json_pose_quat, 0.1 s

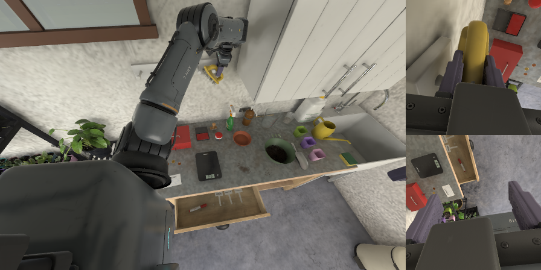R 389 50 987, 0 0 -100, 0 -100 0, 94. L 315 840 675, -15 20 -97, 6 -97 -22, 30. Base. Camera 166 72 1125, 4 57 -82, 100 -8 0
{"right": {"position": [0.389, 0.050, 0.987], "rotation": [0.000, -1.000, 0.000, 0.000], "gripper": 0.094}, "left": {"position": [0.315, 0.840, 0.675], "rotation": [0.106, -0.991, -0.038, 0.074], "gripper": 0.030}, "base": [0.000, 0.000, 0.000]}

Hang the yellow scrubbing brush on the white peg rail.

{"left": {"position": [0.315, 0.840, 0.674], "rotation": [0.107, -0.991, -0.039, 0.074], "gripper": 0.045}}
